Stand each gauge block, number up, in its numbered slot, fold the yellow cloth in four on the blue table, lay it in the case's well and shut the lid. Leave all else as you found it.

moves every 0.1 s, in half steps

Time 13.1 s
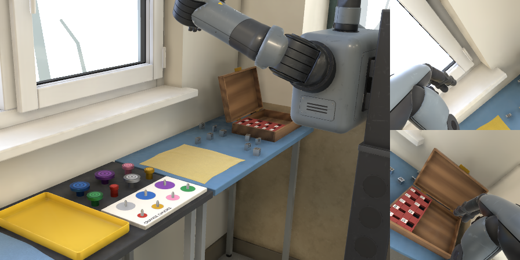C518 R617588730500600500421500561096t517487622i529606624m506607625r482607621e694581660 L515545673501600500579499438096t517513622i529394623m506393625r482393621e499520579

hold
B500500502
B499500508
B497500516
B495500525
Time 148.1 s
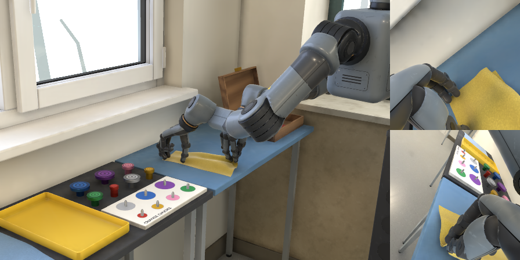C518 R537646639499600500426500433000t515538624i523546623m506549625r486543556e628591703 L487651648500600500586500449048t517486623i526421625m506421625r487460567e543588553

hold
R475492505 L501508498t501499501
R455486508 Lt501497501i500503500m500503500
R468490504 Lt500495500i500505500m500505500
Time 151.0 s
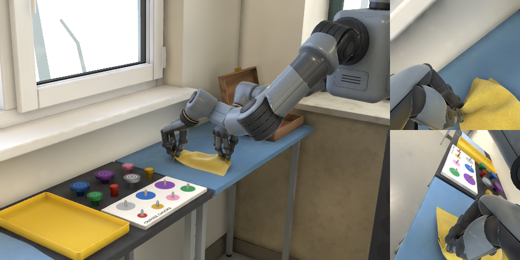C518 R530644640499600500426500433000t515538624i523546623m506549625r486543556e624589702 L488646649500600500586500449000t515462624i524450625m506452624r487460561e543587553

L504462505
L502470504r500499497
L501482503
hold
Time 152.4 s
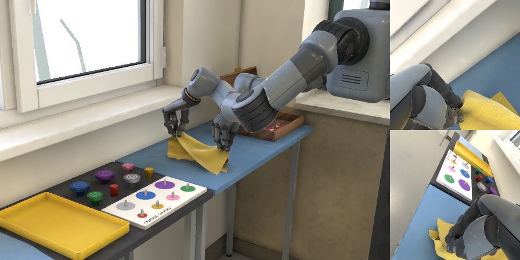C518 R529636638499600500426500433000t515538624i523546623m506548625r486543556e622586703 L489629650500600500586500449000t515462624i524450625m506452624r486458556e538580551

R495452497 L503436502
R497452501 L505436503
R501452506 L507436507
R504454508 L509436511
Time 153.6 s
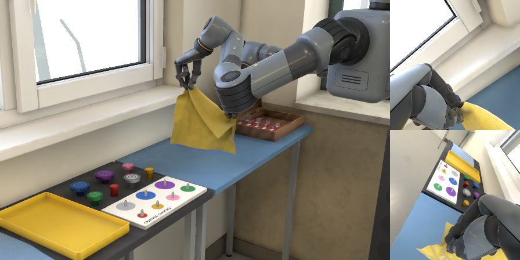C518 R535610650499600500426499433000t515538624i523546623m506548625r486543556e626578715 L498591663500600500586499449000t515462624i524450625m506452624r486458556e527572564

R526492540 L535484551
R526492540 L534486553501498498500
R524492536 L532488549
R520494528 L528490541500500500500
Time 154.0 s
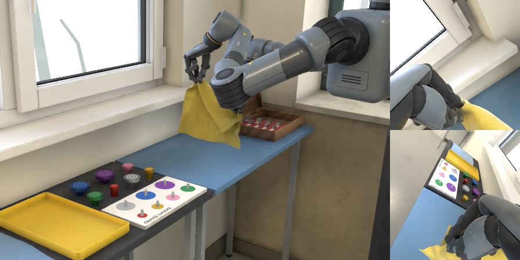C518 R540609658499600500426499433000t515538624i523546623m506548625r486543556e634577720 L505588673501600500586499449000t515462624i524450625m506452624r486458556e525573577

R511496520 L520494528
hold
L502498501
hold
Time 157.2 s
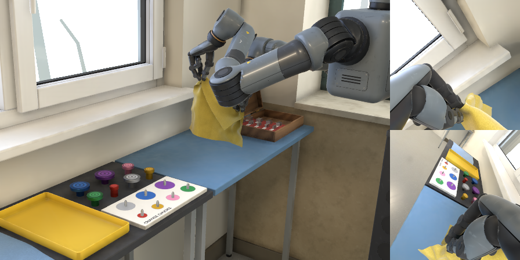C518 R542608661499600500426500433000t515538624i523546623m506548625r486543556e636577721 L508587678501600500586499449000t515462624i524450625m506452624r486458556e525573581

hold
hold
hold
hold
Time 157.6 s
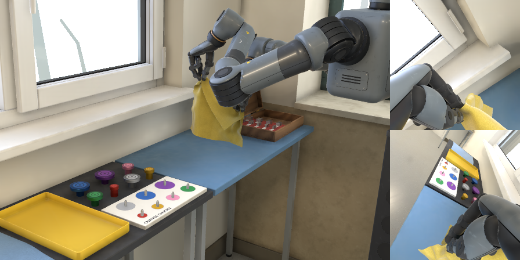C518 R542608661499600500426500433000t515538624i523546623m506548625r486543556e636577721 L508587678501600500586499449000t515462624i524450625m506452624r486458556e525573581

hold
hold
hold
hold
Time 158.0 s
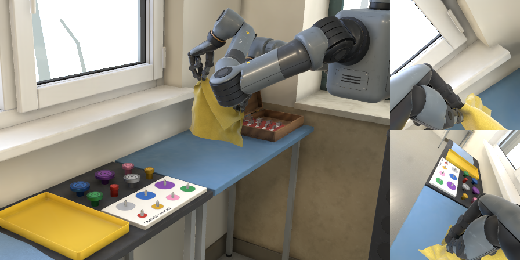C518 R542608661499600500426500433000t515538624i523546623m506548625r486543556e636577721 L508587678501600500586499449000t515462624i524450625m506452624r486458556e525573581

R523500533 L522502532
R542502563 L542504563
R540506559 L540504559
R525510537 L525508537
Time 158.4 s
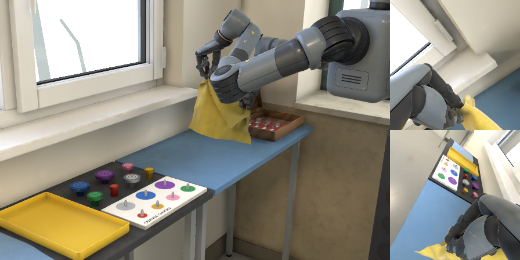C518 R550609672499600500426499433000t515538624i523546623m506548625r486543556e645576726 L515587689501600499586499449000t515462624i524450625m506452624r486458556e525573591

R504522505 L504524505
R486534481 L486536481e501508474
R480536469 L479542471e500508458
R479530466 L477542470
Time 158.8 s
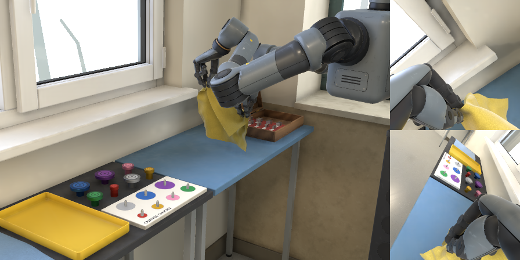C518 R547615669500600500426500433000t515538624i523546623m506548625r486543556e644579724 L513594685501600500586499449000t515462624i524450625m506452624r486458556e526575587

R476520461 L476536464
R470512452 L472530459
R465510445 L468530451
R465510442 L463530448
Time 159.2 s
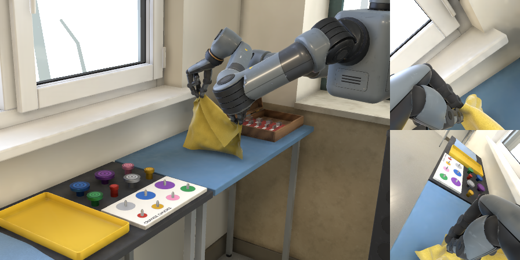C518 R540619657500600500426500433000t515538624i523546623m506548625r486543556e636582718 L506603675501600500586499449000t515462624i524450625m506452624r486458556e527577576

R467510446 L465530449
R469510450 L466532450
R471514453 L468536451
R472518456 L468538451e512490447
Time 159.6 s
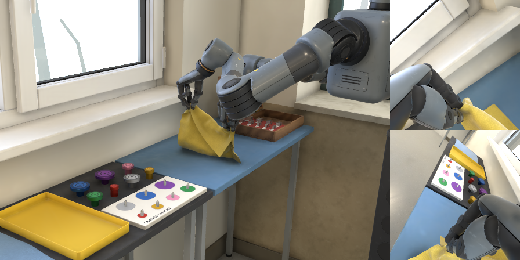C518 R533622646500600500426500433000t515538624i523546623m506548625r486543556e626583711 L499610664501600500586499449000t515462624i524450625m506452624r486458556e530577563

R472520456 L465542452
R472522456 L465544452
R476524461 L467548453
R479526466 L469548454
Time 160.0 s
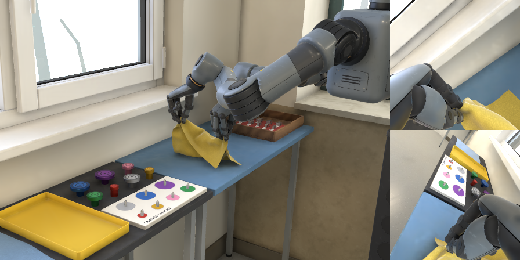C518 R527628637500600500426500433000t515538624i523546623m506548625r486543556e620584703 L491620654501600500586499449000t515462624i524450625m506452624r486458556e533575553

R486526478 L471550458
R494528488 L475552463
R498532496 L477554467
R500534500 L477558470
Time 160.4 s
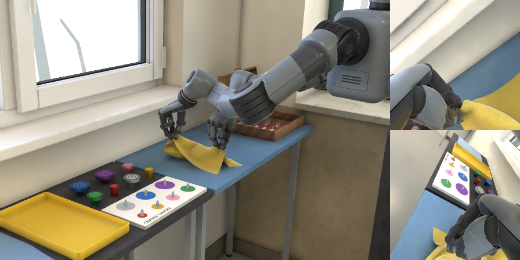C518 R525634635500600500426500433000t515538624i523546623m506548625r486543556e618586699 L485632645501600500586499449000t515462624i524450625m506452624r486458556e537576548

R502534501 L480560472
R503534502 L484558474
R503532502 L486552478
R503528502 L488546482e506506499
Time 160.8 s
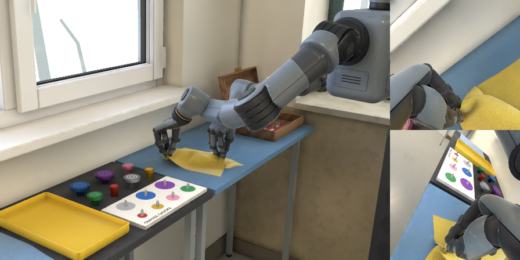C518 R526642635500600500426500433000t515538624i523546623m506549625r486543556e619588698 L482644640501600500586499449000t515462624i524450625m506452624r486458556e540579547

R502526504 L490540486
R502520504 L492530490
R502512501 L497518493
hold
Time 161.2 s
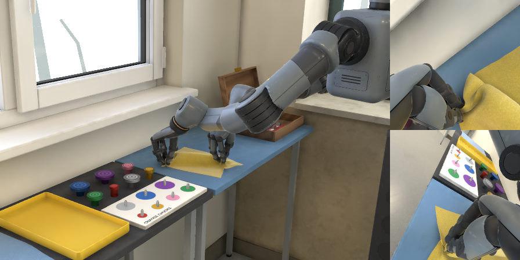C518 R526645636500600500426500433000t515538624i523546623m506549625r486543556e620589697 L480650638501600500586499449000t515462624i524450625m506452624r486458556e540580547

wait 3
L500500500
L500502500
L500506500
L500506500i498523488
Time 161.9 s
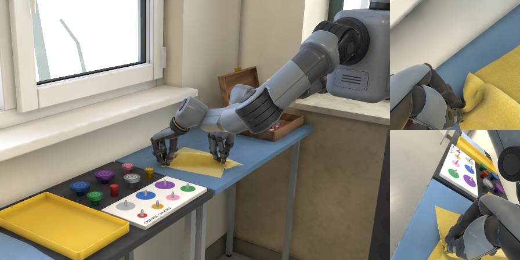C518 R526645636499600500426500433000t515538624i523546623m506549625r486543556e620589697 L480651638501600500586499450000t515462624i524450625m506452624r486458556e541580547

R501500498 Lt506469485i499516492m500511492r500501502
R502500497 Lt504484494i500505497m500503497r500501505
R505500496 Lt502502499i501493499m500491500r500504507
R505500496 Lt502500500i500497500m500495501r500502507
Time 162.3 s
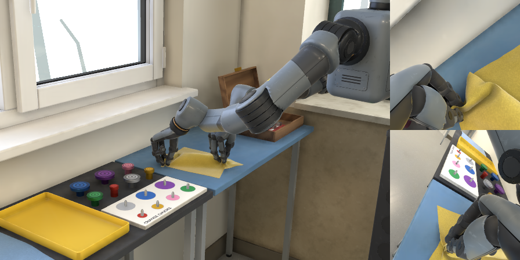C518 R527645635499600500426500433000t515538624i523546623m506549625r486543556e621589697 L480651638501600500586499450000t516461623i524447625m506448624r487460561e541580547

R502500497 Lt502506501i501492500m500490501r500500506
R502500497 Lm500495501
R505500496 Lt501511500i501487499m500492500
R505500496 Lt500507500i501493500m500499500
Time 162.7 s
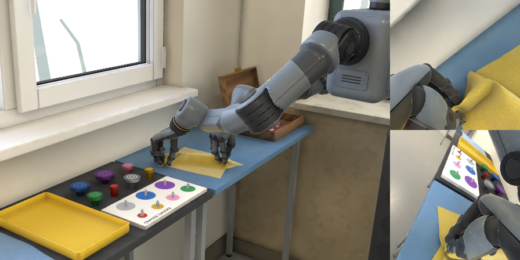C518 R528645635499600500426500433000t515538624i523546623m506549625r486543556e621590697 L480651638501600500586499450011t518466624i525438624m506440625r487460567e541580547

R503500495 Lt500511499i501494500m500494500
R503500495 Lt499509500i500499501
R503498495 Lt499513499i501494500m500489500
R504500498 Lt499504500i500496500
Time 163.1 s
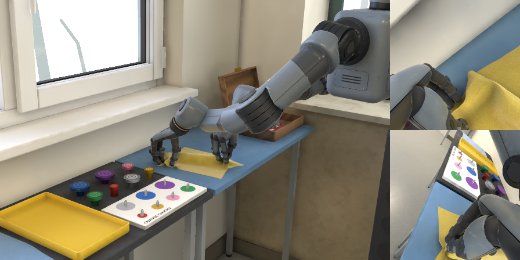C518 R528645633499600500426500433000t515538624i523546623m506549625r486543556e621590697 L480651638501600500586499450029t517478623i525433624m506433624r487460567e541580547

R504500498 Lt500504500i501490500m500488500
R505500496 L499502502t500505501i501486501m500486500
R505500496 Li501486500m500487500
R503502495 Li501490499
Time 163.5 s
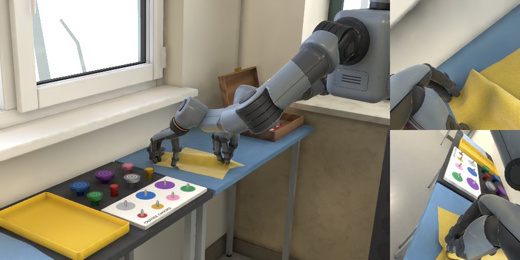C518 R529645633499600500426500433000t515538624i523546623m506548625r486543556e622590697 L480651638501600500586500450050t517484624i527419625m506417624r487460567e541581547

R503500495 Li500495499m500501500
L500498500i500502500m500505500
R501500498 L503482499t501494500m500501500
L502462501500502500500t501487499i499506501m500502500r500500497
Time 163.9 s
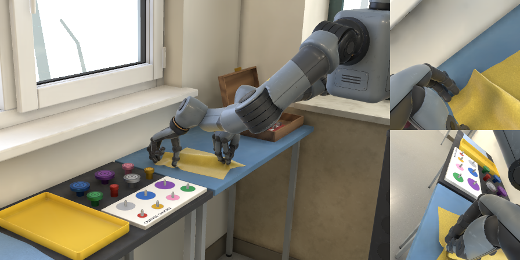C518 R530645632500600500426500433000t515538624i523546623m506548625r486543556e622591697 L480649638501600500586499449050t517484624i527417624m506418624r487460567e540580547

L501452503499512502500t501482497i499508500m500504499
L501452506499522502500t500507500i500502500m500502500r500500501
L500466507500528500500i500499500
L502484508500532500500t499512501i500499500m500501501
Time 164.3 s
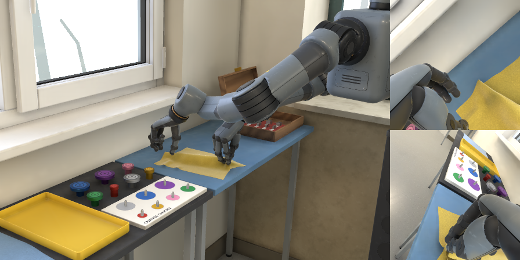C518 R530645632499600500426500433000t515538624i523546623m506549625r486543556e622591697 L480640639500600500578500438044t517481623i526421624m506420624r487460566e538573544

L502494508500536500500t500506500i500498500m500499500
L502496508500536500500t500503500i500498500m500498500
L503496509500534500500m500498500
L503496509500534500500t500502500i500498500m500498500
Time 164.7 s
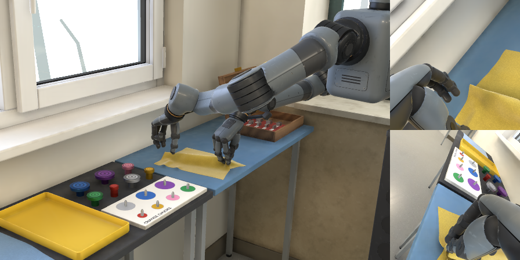C518 R530645632499600500426500433000t515538624i523546623m506548625r486543556e622591697 L481639641500600500561500421051t517487623i527419624m506419624r487459567e534566544

L500498510501534498500
L500500510501534498500t500502500
L502500508500534500500t500501500i500499500
L502500508499536502500t500501500i500499500m500499500
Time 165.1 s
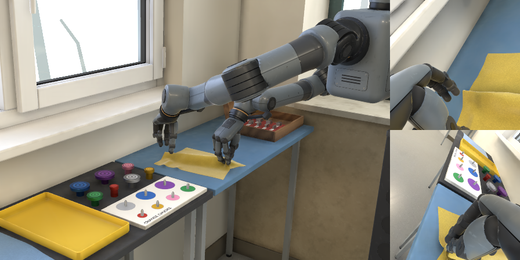C518 R530645632499600500426500433000t515538624i523546623m506548625r486543556e622591697 L481639643500600500538500408054t517489624i527418624m506418624r487459567e530561547

L502500508499536502500t500501500
L502500508498534499500i500499500m500499500
L503500509498534499500t500501500
L503500509500536500500t500502500i500498500m500499500
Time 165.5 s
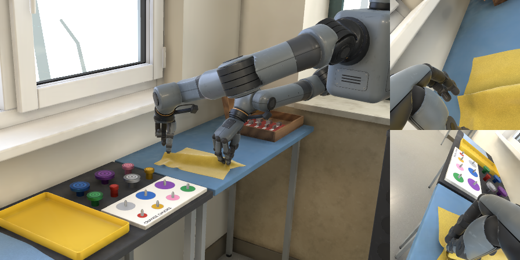C518 R530645632499600500426500433000t515538624i523546623m506548625r486543556e622591697 L482639645500600500509500400056t517490624i527417624m506417624r487459567e528561551

L502498508500536500500i500499500
L502500511500534500500i500499500m500498500
L502500511500534500500i500499500
L502500508500534500500t500501500
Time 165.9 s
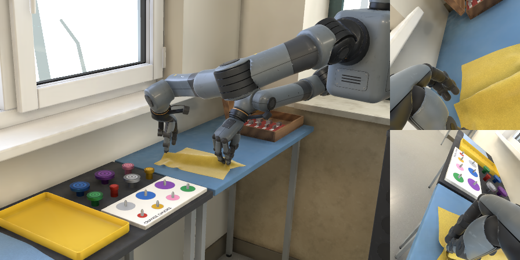C518 R530645632499600500426500433000t515538624i523546623m506548625r486543556e622591697 L482639647500600500486500401059t517491624i527416624m506415624r487459567e526564557

L502500508500536500500i500499500
L503500509500534500500t500501500i500499500m500499500
L502500508500528500500
L501500506499522502500
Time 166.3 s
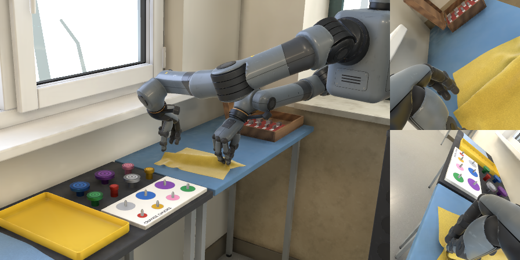C518 R530645632499600500426500433000t515538624i523546623m506548625r486543556e622591697 L483639649500600501458501409061t517492624i527415624m506414624r487459567e525566564

hold
hold
hold
L505516506500502500500
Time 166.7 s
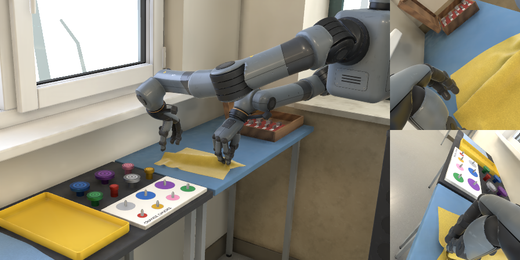C518 R530645632499600500426500433000t515538624i523546623m506548625r486543556e622591697 L483639650500600501454500411061t517492624i527415624m506414624r487459567e524566566

L511534512498506499500
L513546514
L510548510499504502500
L507538505
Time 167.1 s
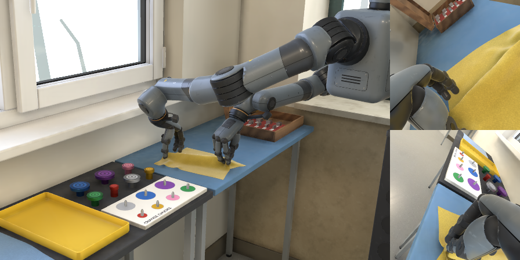C518 R530645632499600500426500433000t515539624i523546623m506548625r486543556e622591697 L485648652500600500451500413061t517492624i527415624m506414624r487459567e525571571

L502522501e500504510
L500510500
hold
Lm500500501
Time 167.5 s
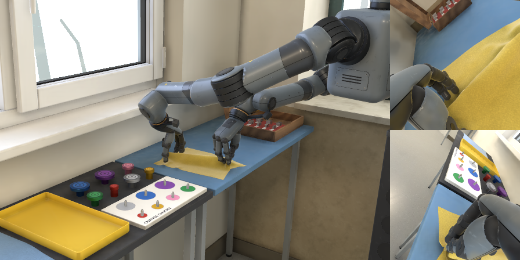C518 R530645632499600500426500433000t515539624i523546623m506548625r486543556e622591697 L485651653500600500450500413061t517492624i527415624m506414624r487459567e525572572

hold
hold
L499506497500500500500
hold
hold
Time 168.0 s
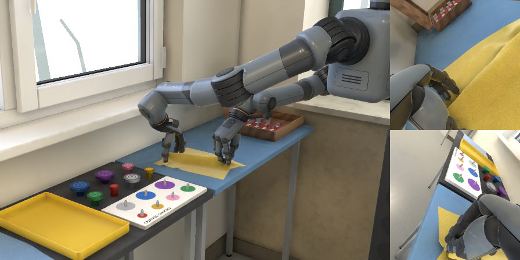C518 R530645632499600500426500433000t515539624i523546623m506548625r486543556e622591696 L485651653500600501450501413061t517492624i527414624m506415624r487459567e525572572

L500500500500500500500
hold
hold
hold
L498506499t500501500i500499500m500498500
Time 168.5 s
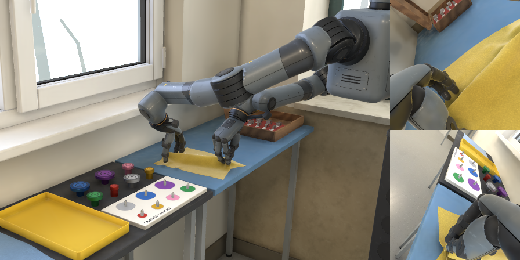C518 R530645632499600500426500433000t515539624i523546623m506548625r486543556e622591697 L485651653500600502450501413061t517492624i527414624m506414625r487459567e525572571

L499508497t500503500i500498500m500496500
L499510497t500506500i500495500m500493500
Lt500504500i500498500m500496500
L499510497499500497500t500509500i501494500m500491500
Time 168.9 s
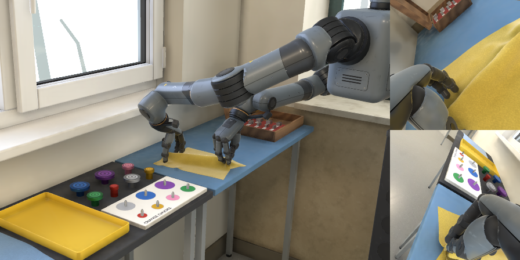C518 R530645632499600500426500433000t515539624i523546623m506548625r486543556e622591697 L485651653500600502450501413068t517495624i527411625m506410624r487459567e525572572

Lt500506500i500498500m500495500
Lt500511499i501494500m500490500
Li500497500m500494500
Lt501510499i501494500m500490500
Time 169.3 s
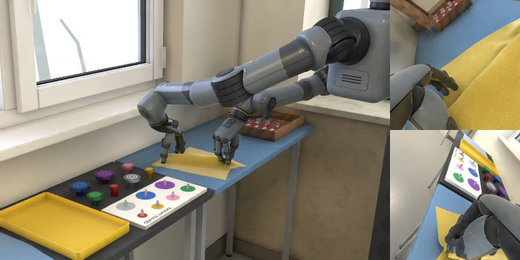C518 R530645632499600500426500433000t515539624i523546623m506548625r486543556e622591696 L485651653500600502450502413084t516504623i528405625m506402624r487459567e525572572

Li500497500m500494500
Lt501507498i501495500m500492500
Li500496500
Lt501505498i500496500m500494500
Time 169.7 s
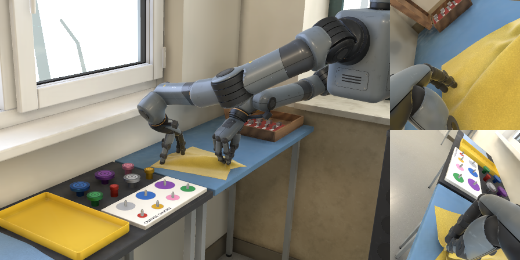C518 R530645632499600500426500433000t515539624i523546623m506548625r486543556e622591696 L485651652501600502450502413096t517513622i529399625m506393624r487459567e526572572

Lt500502499i500497499m500497500
Lt500504498i501495498m500496500
Lt500500501i500496498
Lt499498502i501494498m500498501
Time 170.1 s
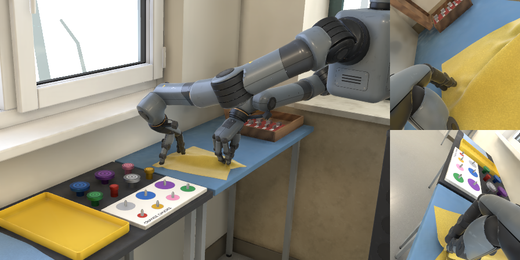C518 R530645632499600500426500433000t515539624i523546624m506548625r486543556e622591697 L485651652501600502450503413096t517517620i529396624m506389624r487459567e526572572

L501504498m500500501
L501494498m500502501
L500484500t500495502i500503501m500507501
L502482501500496500500t500497501m500507500
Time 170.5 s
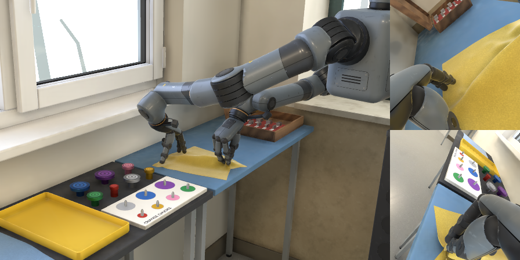C518 R530645632499600500426500433000t515539624i523546623m506548625r486543556e622591697 L485650652501600502450502413096t517513621i529391622m506389625r487459567e525571571

L503488502500494500500t500496502i500504502m500505500
L502494501500492500500i500504501m500505500
L501494503500492500500t500493502i500505501m500501500
L502494501500492500500t500481503i499509502m500506501r500500498
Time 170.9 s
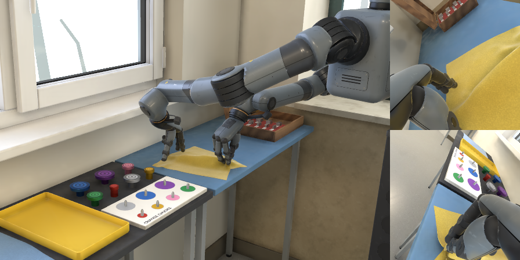C518 R530645632499600500426500433000t515539624i523546623m506548625r486543556e622591697 L486648653501600502455502411092t517508623i528401626m506397625r487459567e525571569

L503492502500492500500t500497500i500500499m500504500r500501500
L503494502500490500500t500501499i500497498
L503494502500490500500t500504498i500497497m500503499r500500501
L502494501500492500500t500499499i500501497m500504499
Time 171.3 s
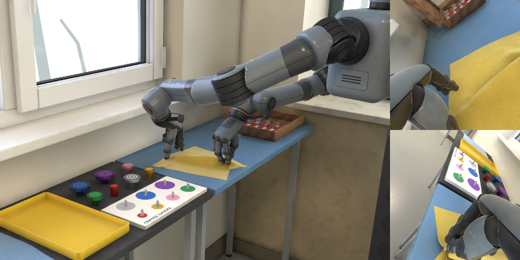C518 R530645632499600500426500433000t515538624i523546623m506548625r486543556e622591697 L486646653501600501462502408082t517502624i528405627m506402625r487460567e526570566

L503494502499492502500t500497500i500504498m500505500
L503494502499492502500t500496500i500501499m500505500
L503494502500492500500t500495500i500505500m500505500
L502494501500492500500m500505500
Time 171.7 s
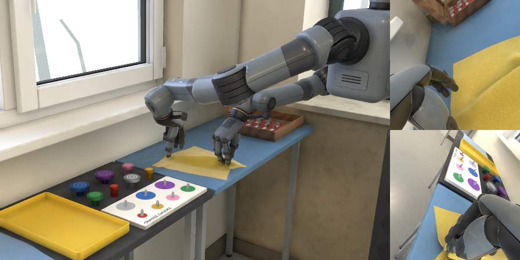C518 R530645632499600500426500433000t515538624i523546623m506548625r486543556e622591697 L487645654500600501468501405072t517497624i528409625m506408624r487460567e526569564

L502494501500492500500t500496500i499506500m500505500
L503494502500490500500t500496500i500504500m500505500
L503494502500490500500t500496500i499505500m500505500
L502494501500492500500t500496500i500504500m500505500
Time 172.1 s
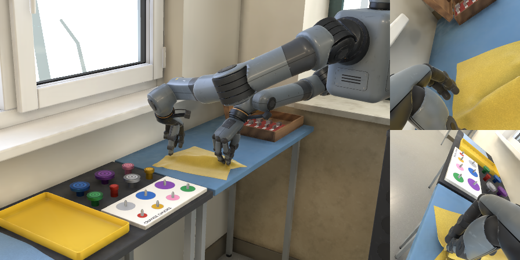C518 R530645632499600500426500433000t515538624i523546623m506548625r486543556e622591697 L487644654500600501474501403061t517492624i527416625m506414624r487460567e526568562

L503494502500494500500t500496500i500505500m500505500
L503496502500494500500t500496500m500505500
L502496501500494500500t500496500
L502496501500496500500t500498500i500501500m500501500
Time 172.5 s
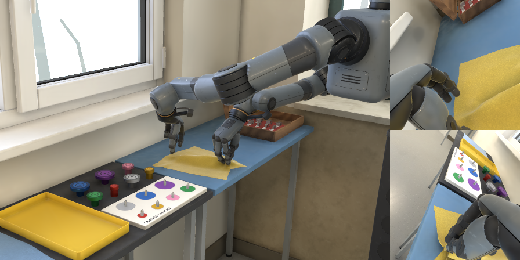C518 R530645632499600500426500433000t515538624i523546623m506549625r486543556e622591697 L487643654500600501479501402052t517488624i527420625m506419624r487460567e526567561

Lt500490499i500506500m500505499r500500498
L500500500t500499500i500501500m500501500r500500499
Li500499500r500500501
L499502502r500500501
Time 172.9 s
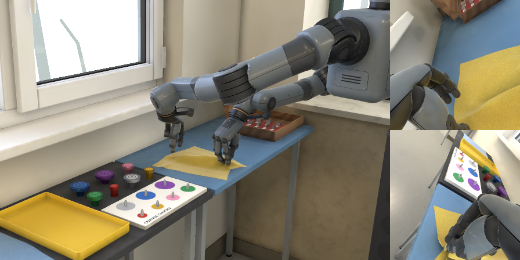C518 R530645632499600500426500433000t515538624i523546623m506549625r486543556e622591697 L487643654500600500480500402044t517483623i526423625m506422624r487460566e526567561

L500512507
L500524514500502500500
L501532516
L500534510e500512517
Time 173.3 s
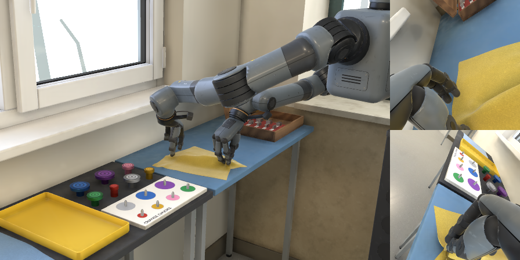C518 R530645632499600500426500433000t515538624i523546623m506548625r486543556e622591697 L487647657500600501479501402048t517486624i526421625m506421624r487460567e526570564

L501528503
L500516500
L501508498t499499500
hold
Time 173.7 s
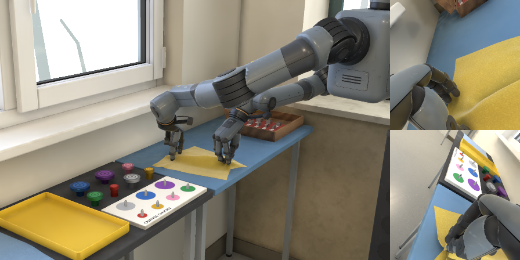C518 R530645632499600500426500433000t515538624i523546623m506548625r486543556e622591697 L487651657500600500479500402049t517486624i526421625m506421624r487460567e526571566

hold
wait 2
Lt500496500i500503500m500503500
L500510500t500495500i500505500m500505500
hold
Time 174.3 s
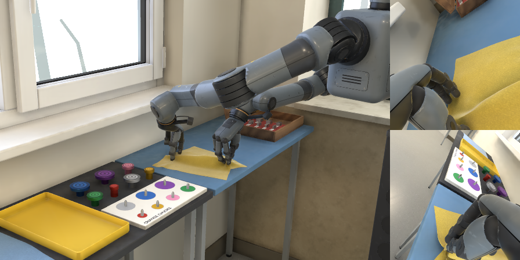C518 R530645632499600500426500433000t515538624i523546623m506548625r486543556e622591697 L487651657500600500479500402045t517485624i526423625m506424624r487460567e526571566

Lt500495500i500505500m500505500
Lt500495500i500505500m500505500
Li500505500m500505500
Lt500495500i500505500m500505500
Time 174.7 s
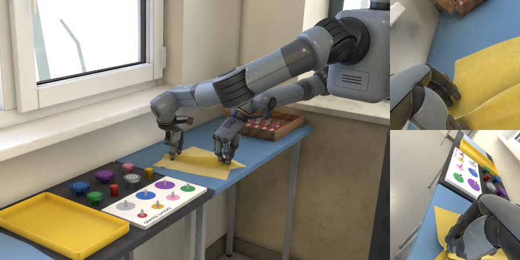C518 R530645632499600500426500433000t515538624i523546623m506548625r486543556e622591697 L487651657500600500479500402037t516483624i526429625m506430624r487460567e526571566

Lt500494500i500505500m500505500
Li500505500m500505500
L501510498t501494500i500505500m500505500
Lt501493500i500505500m500505500
